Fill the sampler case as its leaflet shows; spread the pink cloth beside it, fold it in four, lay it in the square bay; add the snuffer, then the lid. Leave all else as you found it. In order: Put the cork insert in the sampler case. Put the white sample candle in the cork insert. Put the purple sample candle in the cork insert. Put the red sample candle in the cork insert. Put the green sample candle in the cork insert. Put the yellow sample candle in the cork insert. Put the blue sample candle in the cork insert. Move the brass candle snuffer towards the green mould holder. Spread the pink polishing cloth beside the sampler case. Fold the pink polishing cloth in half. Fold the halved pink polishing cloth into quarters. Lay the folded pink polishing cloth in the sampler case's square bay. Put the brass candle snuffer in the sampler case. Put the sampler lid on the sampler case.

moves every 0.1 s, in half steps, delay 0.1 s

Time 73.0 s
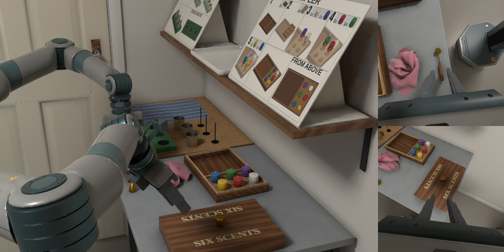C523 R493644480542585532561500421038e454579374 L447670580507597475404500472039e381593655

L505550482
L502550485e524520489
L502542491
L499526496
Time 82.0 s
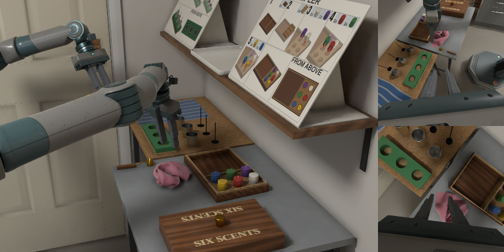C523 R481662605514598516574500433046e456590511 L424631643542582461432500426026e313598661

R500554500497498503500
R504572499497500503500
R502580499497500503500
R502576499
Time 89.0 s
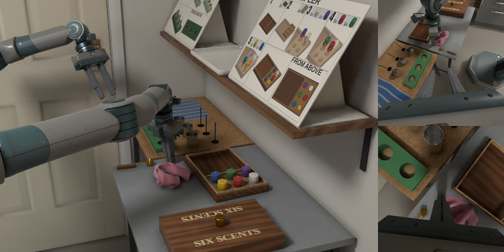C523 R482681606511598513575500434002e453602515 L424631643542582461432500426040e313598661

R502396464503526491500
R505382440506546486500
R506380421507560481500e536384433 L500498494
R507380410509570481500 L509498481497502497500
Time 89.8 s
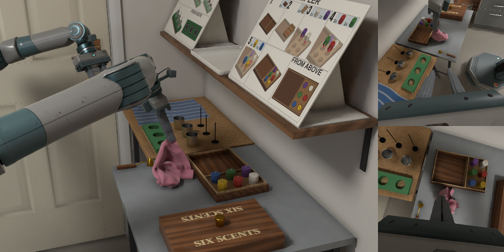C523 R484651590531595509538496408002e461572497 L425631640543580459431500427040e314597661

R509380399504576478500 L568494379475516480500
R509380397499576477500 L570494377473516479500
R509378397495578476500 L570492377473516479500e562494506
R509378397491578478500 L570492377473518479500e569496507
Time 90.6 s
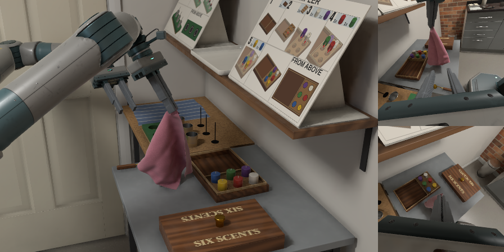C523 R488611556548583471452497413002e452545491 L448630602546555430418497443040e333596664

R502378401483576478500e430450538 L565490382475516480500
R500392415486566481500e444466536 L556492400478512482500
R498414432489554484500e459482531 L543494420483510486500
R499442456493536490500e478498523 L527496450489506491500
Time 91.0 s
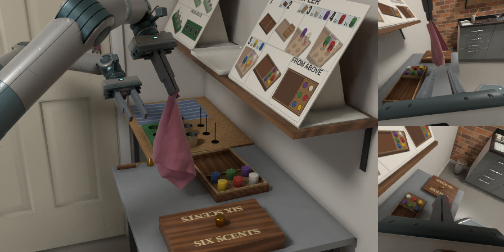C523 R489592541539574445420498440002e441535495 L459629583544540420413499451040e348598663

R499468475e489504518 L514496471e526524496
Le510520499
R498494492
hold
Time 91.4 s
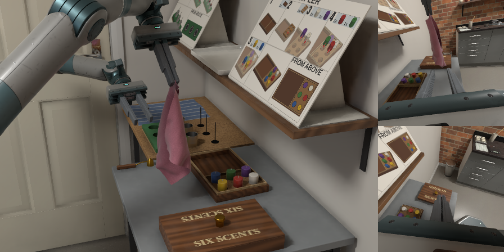C523 R489585536533571438411500454002e438534497 L463629577543535417411500454040e354601663

L499496496
R499498496
hold
hold
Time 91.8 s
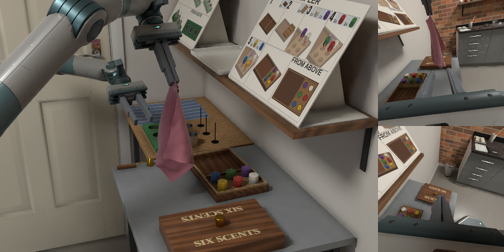C523 R489585536533571437411500454002e438535497 L463629577543534417411500454040e354602663

hold
hold
R497500497
hold
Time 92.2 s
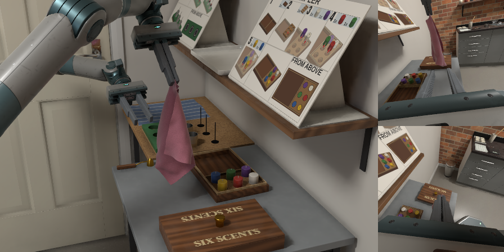C523 R489585536533571437411500454002e438535497 L463629577543534417411500454040e354602663

hold
hold
hold
hold
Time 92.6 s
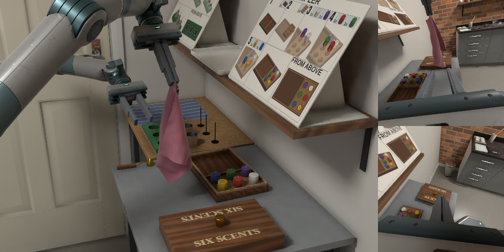C523 R489585536533571437411500454002e438535497 L463629577543534417411500454040e354602663

hold
hold
hold
hold
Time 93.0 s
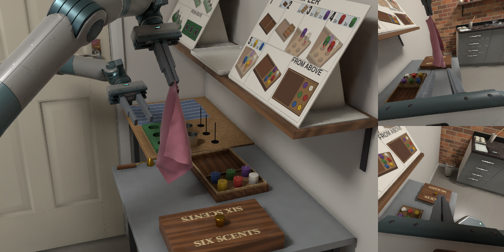C523 R489585536533571437411500454002e438535497 L463629577543534417411500454040e354602663

hold
hold
hold
hold
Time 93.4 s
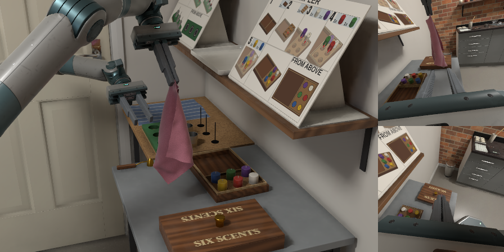C523 R489585536533571437411500454002e438535497 L463629577543534417411500454040e354602663

hold
hold
hold
hold
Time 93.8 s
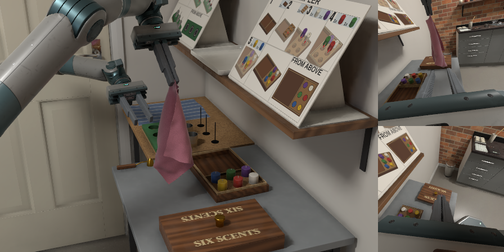C523 R489585536533571437411500454002e438535497 L463629577543534417411500454040e354602663

hold
hold
hold
hold
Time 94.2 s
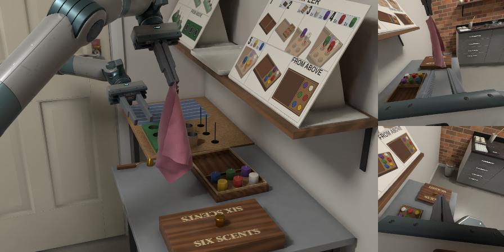C523 R489585536533571437411500454002e438535497 L463629577543534417411500454040e354602663

hold
hold
hold
hold
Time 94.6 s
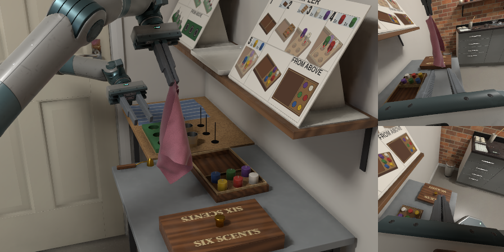C523 R489585536533571437411500454002e438535497 L463629577543534417411500454040e354602663

hold
hold
hold
hold
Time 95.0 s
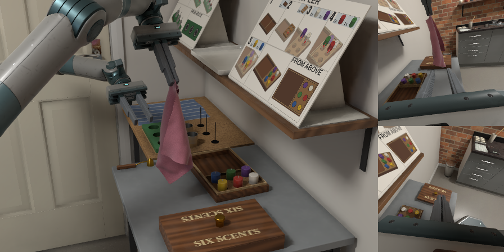C523 R489585536533571437411500454002e438535497 L463629577543534417411500454040e354602663

hold
hold
hold
hold
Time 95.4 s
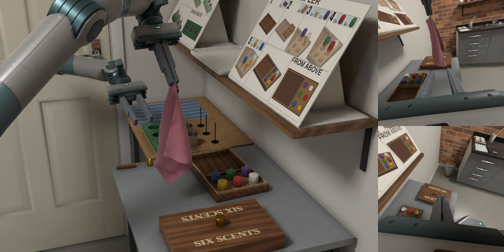C523 R489585536533571437411500454002e438535497 L463629577543534417411500454040e354602663

hold
hold
hold
R498498499500492500500
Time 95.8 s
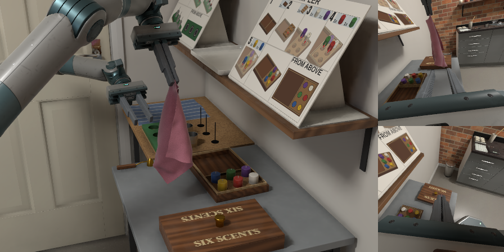C523 R489585536533571437411500454002e438535497 L463629577543534417411500454040e354602663

R496498501500482500500
R495498506500464500500e496466472
R497498509500450500500
R496498514502440499500
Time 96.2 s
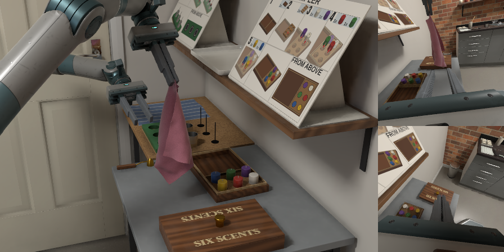C523 R489585537540570441417500444002e437532495 L463629577543534417411500454040e354602663

R494498516502436499500
R493498519502434501500e502472458 Le504514499
R491498519501432502500e505466432
R491498519501432502500
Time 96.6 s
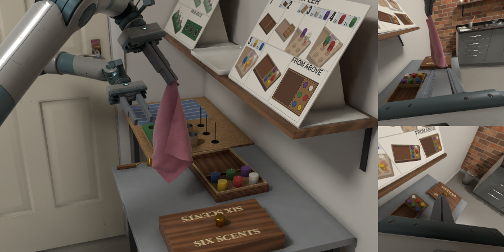C523 R488585540558570458442500419002e437525485 L463629577543534417411500454040e354601663

R491496519502432499500
R491498519502432499500
R492498521500432500500
R492498523501432502500
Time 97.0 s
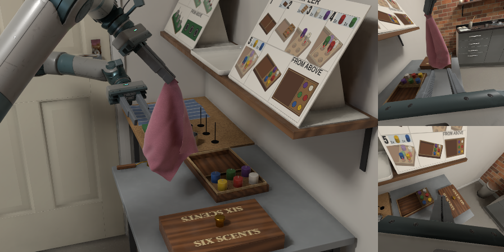C523 R487585543569570483476500403002e438520473 L463629577543534417411500454040e354602663

R490498524501432502500
R492498521501432502500e535512414
R491498519500432500500
R491498519500432500500
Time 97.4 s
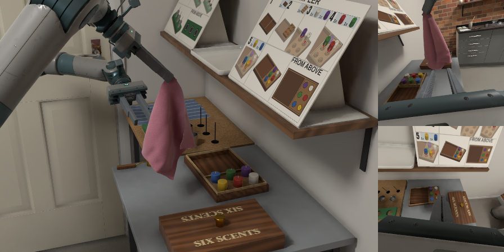C523 R486585547570571509514500401002e444520459 L463629577543534417411500454040e354602663

R489498520502432499500
R491498519502434499500
R491498519502432501500
R489498518500432500500
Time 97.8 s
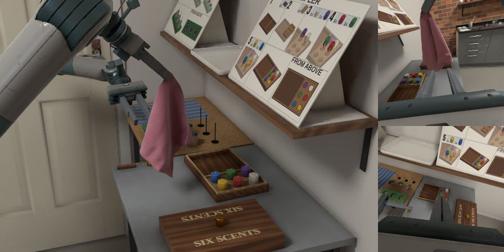C523 R485585551562570534549500413002e450525445 L463629577543534417411500454040e354602663

R489496518500434500500e546558432
R489498514500442500500e538552447
R491498511502454499500e532544459
R493498506502470499500
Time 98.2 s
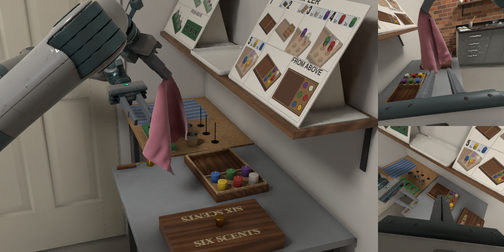C523 R484585554546571553576499435002e457533434 L463629577543534417411500454040e353602663

R495498504502484499500
hold
R498498499501496502500
R499498496
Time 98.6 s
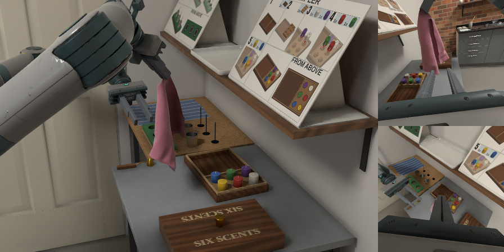C523 R483585555541570558582500443002e460537431 L463629577543534417411500454040e353602663

hold
R499498496500500500500
hold
hold
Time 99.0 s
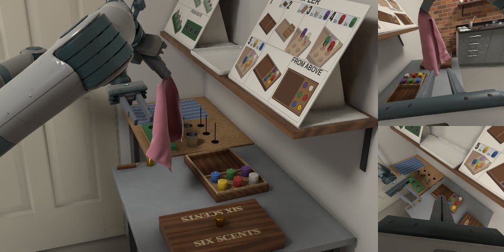C523 R483585555540571558582500443002e460537430 L463629577543534417411500454040e353602663

hold
hold
R499498496
hold
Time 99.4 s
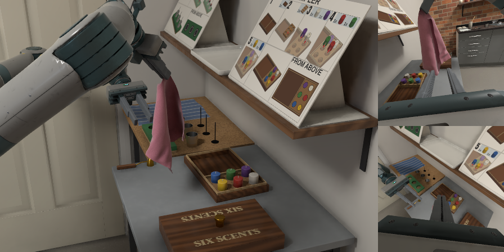C523 R483585555540571558582500443002e460537430 L463629577543534417411500454040e353602663

hold
hold
hold
hold
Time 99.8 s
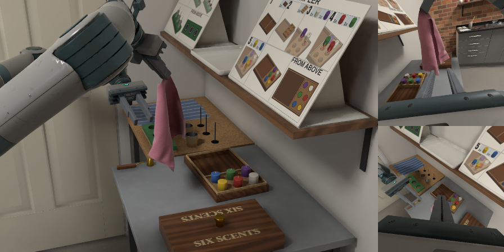C523 R483585555540571558582500443002e460537430 L463629577543534417411500454040e353602663

hold
hold
hold
hold
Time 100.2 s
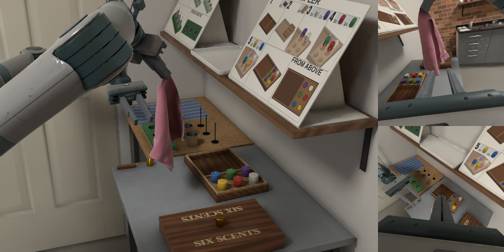C523 R483585555540571558582500443002e460537430 L463629577543534417411500454040e353602663

hold
hold
hold
hold
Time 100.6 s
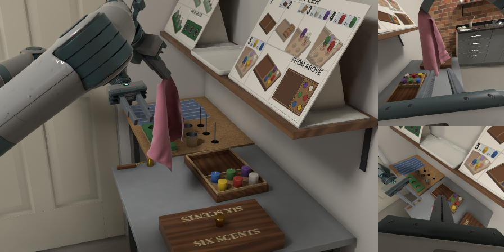C523 R483585555540571558582500443002e460537430 L463629577543534417411500454040e353602663

hold
hold
hold
hold
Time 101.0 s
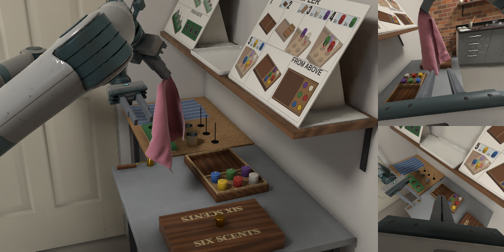C523 R483585555540571558582500443002e460537430 L463629577543534417411500454040e353602663

hold
hold
hold
hold
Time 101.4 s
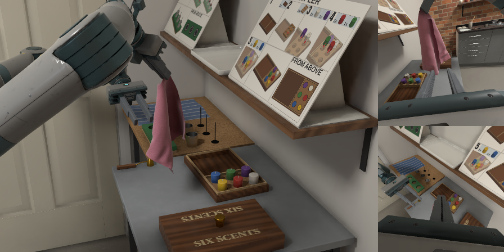C523 R483585555540571558582500443002e460537430 L463629577543534417411500454040e353602663

hold
hold
hold
hold
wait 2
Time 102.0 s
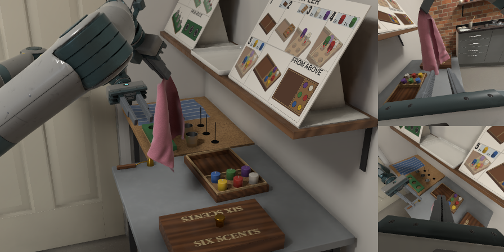C523 R483585555540571558582500443002e460537430 L463629577543534417411500454040e353602663

hold
hold
hold
hold
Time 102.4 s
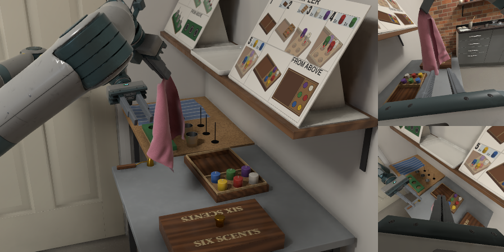C523 R483585555540571558582500443002e460537430 L463629577543534417411500454040e353602663

hold
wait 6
L500502487500494500496
L503508476500486500500
L508516456500474500500
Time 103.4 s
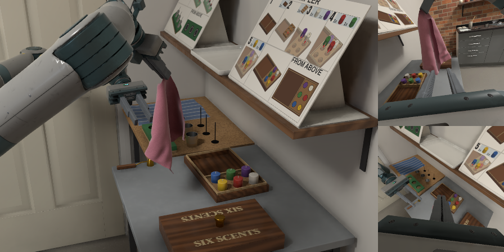C523 R483585555540571558582500443002e460537430 L463629577544534417412500453036e353602663

L511520445500464500500
L509516445500466500500
L507512452499470498500
L505508461499476498500
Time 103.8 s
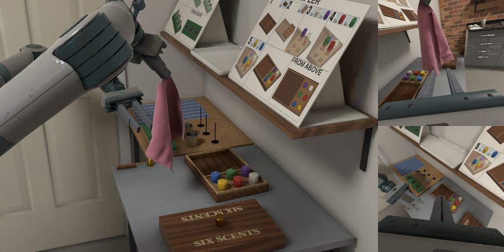C523 R483585555540571558582500443002e460537430 L465632570557535425420500439036e353599663

L502504470499482498500
L498500480
hold
hold
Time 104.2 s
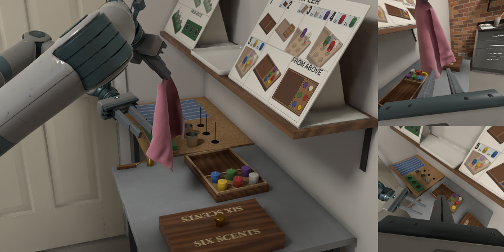C523 R483585555540571558582500443002e460537430 L466634565565534432428500431036e358586661

L499500496
L499500496500498500500
hold
hold
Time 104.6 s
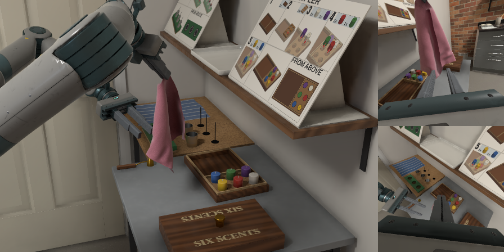C523 R483585555540571558582500443002e460537430 L465634565566534432428500430036e358583660

hold
hold
hold
hold
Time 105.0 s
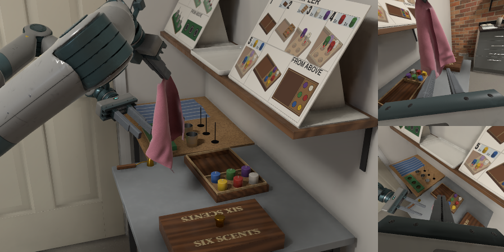C523 R483585555540571558582500443002e460537430 L465634564566534433429500430036e359582660

hold
hold
L501498489500504500500
L502498487500508500500
L502498493500510500500e489604514
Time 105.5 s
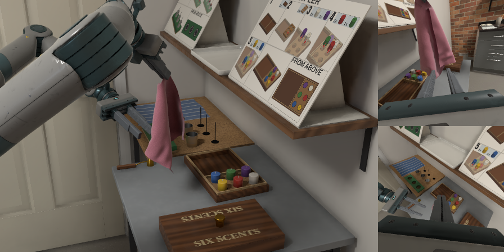C523 R483585555540571558582500443002e460537430 L466634564565534432428500431036e359582660

L502500501502510499500e490600509
L501500502502512499500
L503500497502516499500
L508500491500526500500
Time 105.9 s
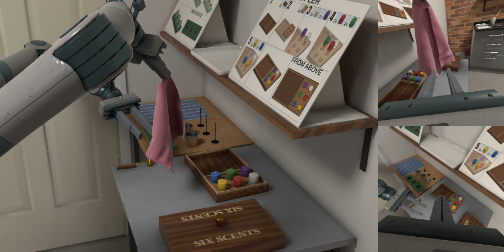C523 R483586555540571558582500443002e460537430 L466634564561535429424500435036e358596662

L511500488500538500500
L512500486498550501500
L516498485498562499500e595562468
L517498480498570499500e618550456
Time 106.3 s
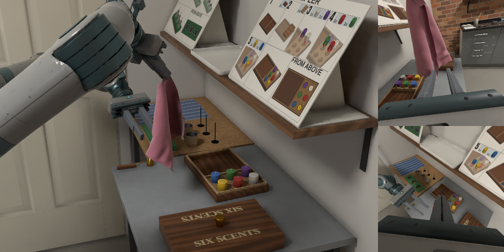C523 R483585555540571558582500443002e460537430 L468635563548535420414500449036e363607661

L515498473498566499500e623534451
L512502465498554499500e612528450
L508502458500536500500e585524458
L507502452500524500500
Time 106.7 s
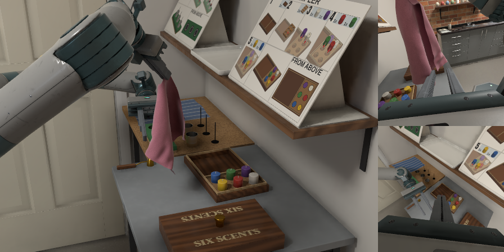C523 R483586555540571558582500443002e460537430 L471635559514534407401500485036e380614654

L504504451502516499500
L505504453502512499500
L504504463
hold
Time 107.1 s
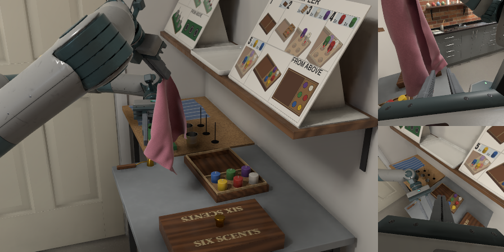C523 R483585555540571558582500443002e460537430 L472636552505534406400500495036e390617649

hold
L498498494
hold
hold
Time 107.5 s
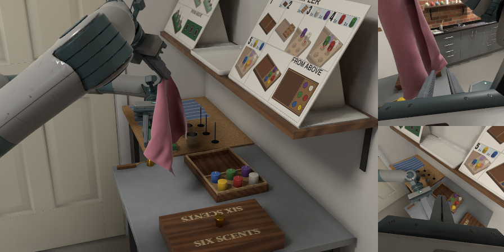C523 R483585555540571558582500443002e460537430 L472637550504534406400500496036e392617648

hold
hold
hold
hold
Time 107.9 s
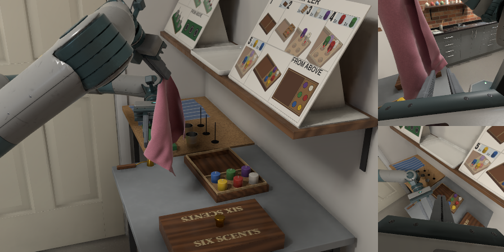C523 R483585555540571558582500443002e460537430 L472637550504534406400500496036e392617648

hold
hold
hold
hold
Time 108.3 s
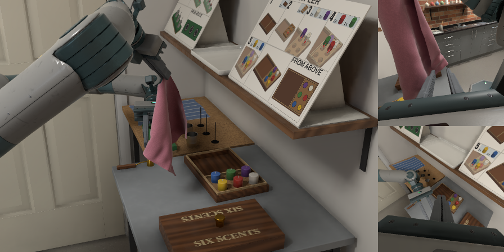C523 R483585555540571558582500443002e460537430 L472637550504534406400500496036e392617648

hold
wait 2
L498498501
L498496507
L499492517
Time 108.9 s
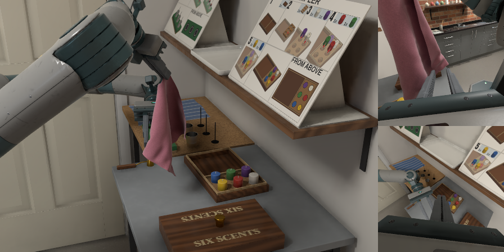C523 R483585555540571558582500443002e460537430 L472637550504534406400500496036e392617648

L499488525
L500486529
L502486529
L506488525
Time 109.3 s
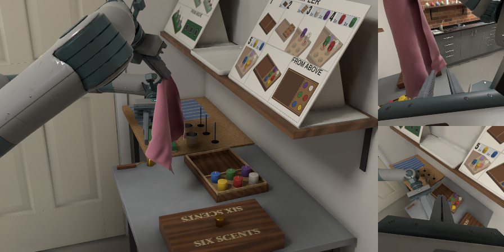C523 R483585555540571558582500443002e460537430 L472636553504534406400500496036e391617648

L505490517
L503494510
hold
L500496500
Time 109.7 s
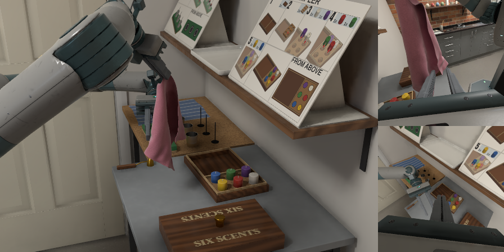C523 R483585555540571558582500443002e460537430 L473634557504534406400500495036e390616649

hold
hold
hold
hold
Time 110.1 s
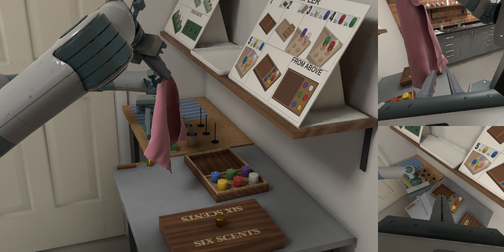C523 R483585555540571558582500443002e460537430 L474634557504534406400500495036e390616649

hold
hold
hold
hold
